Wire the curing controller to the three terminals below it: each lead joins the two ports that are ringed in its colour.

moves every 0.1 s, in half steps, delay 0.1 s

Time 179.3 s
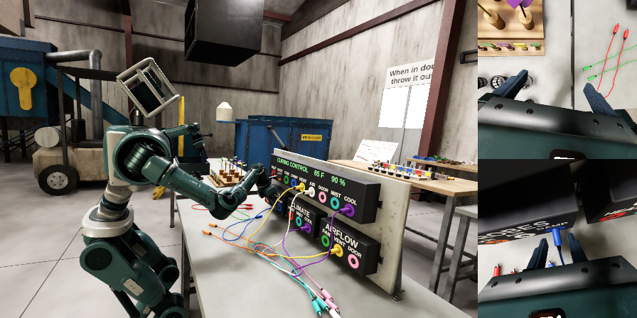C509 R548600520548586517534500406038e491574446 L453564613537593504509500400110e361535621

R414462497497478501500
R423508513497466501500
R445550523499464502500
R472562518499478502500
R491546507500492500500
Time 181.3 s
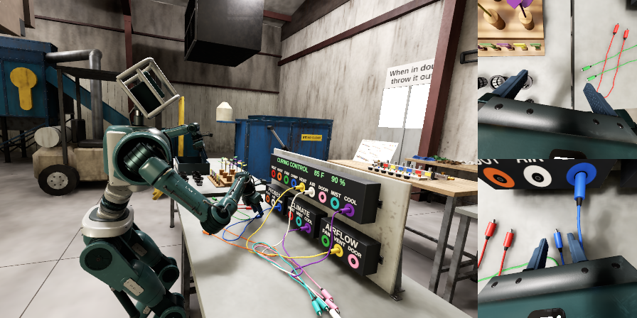C509 R531614523541587528556500417038e484583439 L453564613537593504509500400110e361535621

R500516500
hold
R500500500
hold
hold
R500500500500500500462
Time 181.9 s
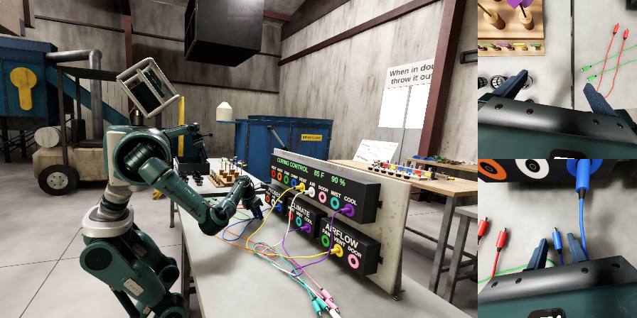C509 R531617523541587528556500417038e484584438 L453564613537593504509500400110e361535621

hold
hold
hold
hold
hold
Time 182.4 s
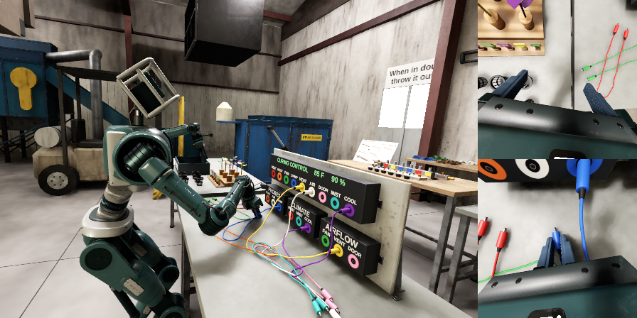C509 R531617523541587528556500417013e484584438 L453564613537593504509500400110e361535621

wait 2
R500478500e510488497
R501452498
R503418492
R503398484500502500500
R509386467500508500500
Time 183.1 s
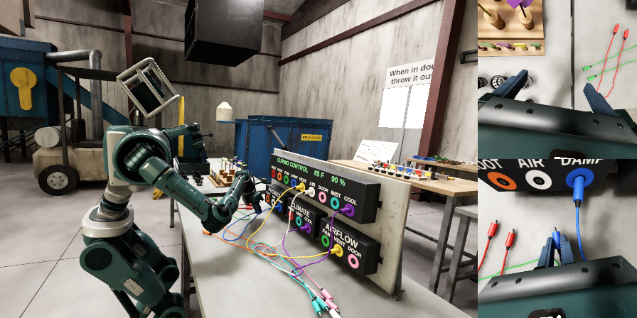C509 R532604522541587528556500417013e488578438 L453564613537593504509500400110e361535621

R516388448500514500500
R522394431501516498500
R526400420501518498500
R528402414500520500500
R533408418500520500500e522438457
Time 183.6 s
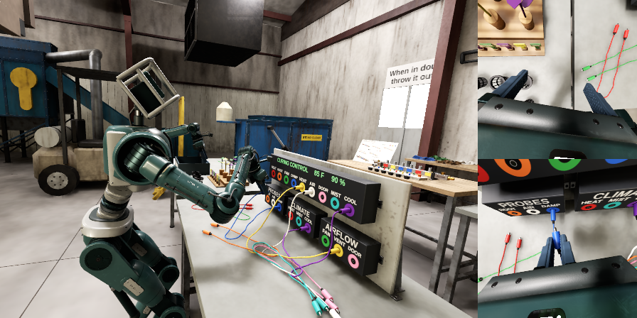C509 R537576506546586523545500411013e494568432 L453564613537593504509500400110e361535621

R553430434500518500500e522434463
R574458454500514500500e515450482
R567490483500508500500e509476505
R550506503
R525510507
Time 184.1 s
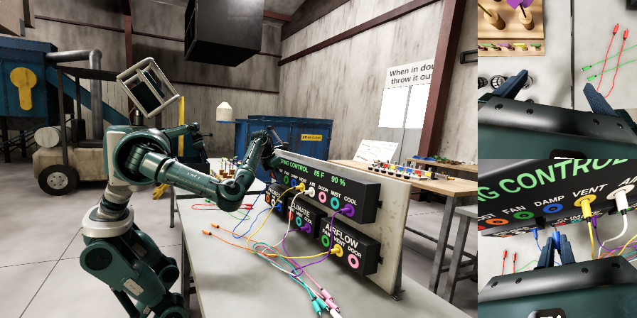C509 R552564494547586517534500406013e497557429 L453564613537593504509500400110e361535621

R509504503
hold
hold
hold
R508500503500502500500
R516502503499502502500
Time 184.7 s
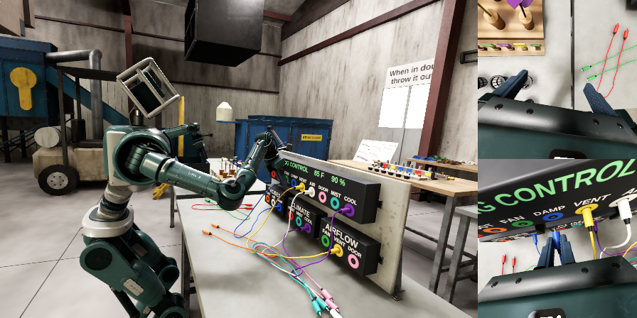C509 R554565495548586517534500406013e497557429 L453564613537593504509500400110e361535621

R519500507
R519500507
R519500507
R519500507
R517500506
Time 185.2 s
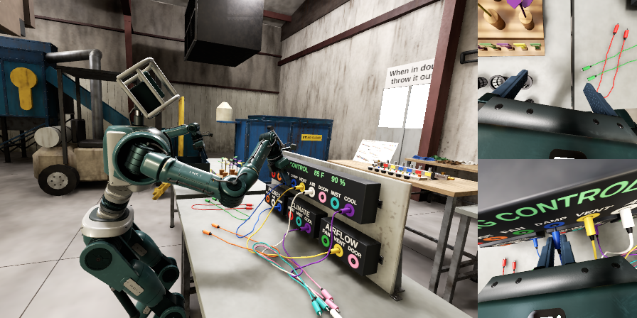C509 R559565496547586517533500406013e498555433 L453564613537593504509500400110e361535621

R520500505
R521500505
R523500506
hold
hold
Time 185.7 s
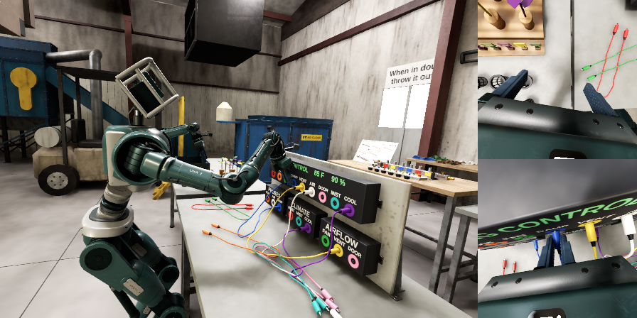C509 R561565497546588516533500406013e499554435 L453564613537593504509500400110e361535621

hold
R506500500
R500500500
R498500499
hold
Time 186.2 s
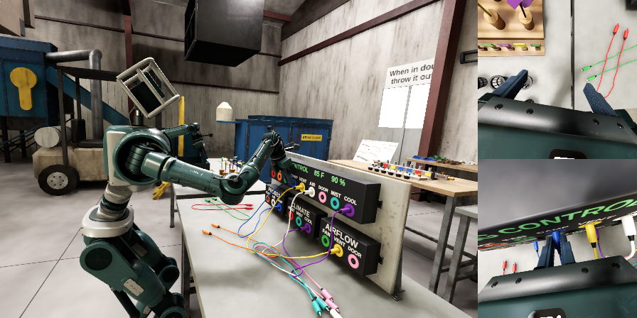C509 R561565497547587516533500406013e499555434 L453564613537593504509500400110e361535621

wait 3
R498500499
R496500499
hold
hold
R500500500500500500500
hold
